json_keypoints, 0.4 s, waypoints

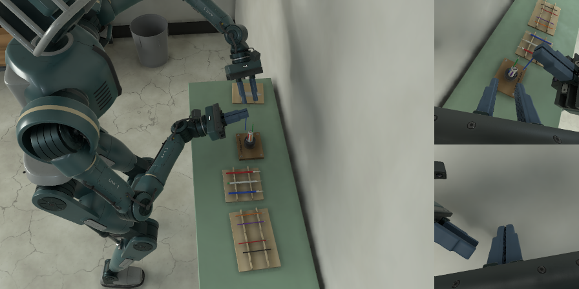R 521 13 176, 95 2 31, 2 -100 0, 2. L 548 90 162, 17 -64 -75, -97 -26 0, 28. Base. Camera 374 -865 1154, 4 61 -79, 100 -8 0
{"right": {"points": [407.2, 11.0, 138.7, 521.0, 24.1, 176.1, 521.5, 2.5, 176.0]}, "left": {"points": [528.0, 166.2, 252.3, 525.4, 83.5, 162.3, 571.3, 95.7, 162.2]}, "base": [0.0, 0.0, 0.000]}

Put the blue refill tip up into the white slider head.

{"right": {"points": [413.4, 12.1, 136.6, 527.2, 24.8, 174.0, 527.6, 4.8, 174.0]}, "left": {"points": [527.9, 166.1, 252.4, 525.3, 83.3, 162.4, 571.2, 95.6, 162.3]}, "base": [-0.1, 0.1, 0.000]}
